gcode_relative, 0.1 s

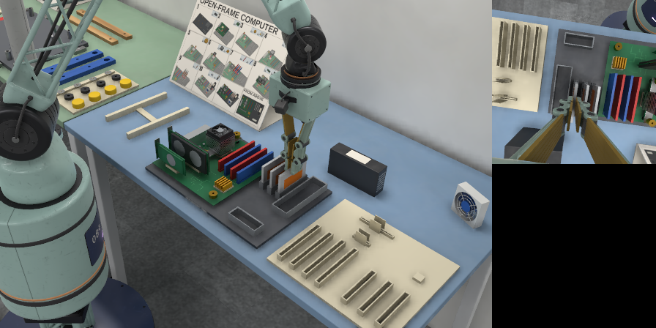R 640 73 875, 0 0 -100, -72 70 0, 6. Base. Camera 521 -1058 1744, 0 79 -61, 100 0 1

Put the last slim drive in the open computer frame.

G91 G1 X0.0 Y0.0 Z-0.6 A0.0 B0.0 C0.0 S0.0
